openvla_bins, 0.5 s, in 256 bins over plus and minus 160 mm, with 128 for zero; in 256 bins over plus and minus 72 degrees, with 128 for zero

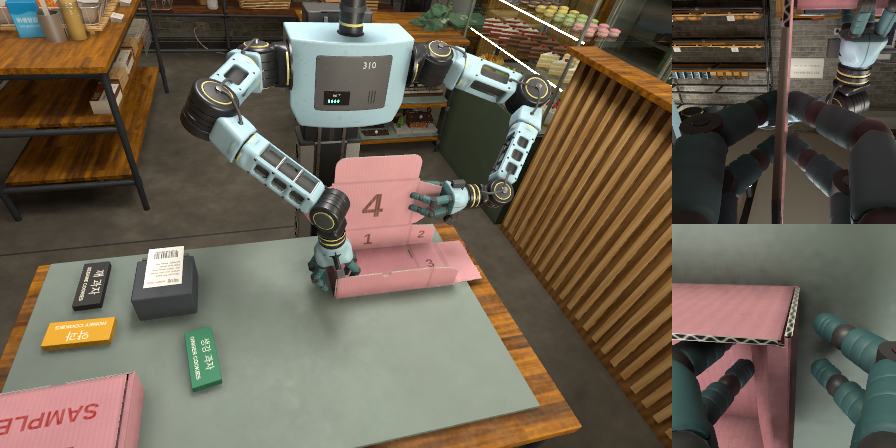R -3 131 950, 4 72 69, -98 17 -12, 40, tips 18 -29 131, 19 27 131, -19 28 131, -19 -30 132. L 193 -61 991, -99 7 -15, 16 66 -73, 0, tips 19 7 128, 19 -5 130, -19 -6 130, -19 6 131. Base. Camera 776, 7 -74 -67

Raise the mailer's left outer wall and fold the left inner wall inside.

125 129 128 130 135 121 75 128 126 128 128 122 128 128 123 128 128 128 128 128 128 128 128 128 128 0 128 128 128 128 128 128 128 128 128 128 128 128 128 128 128
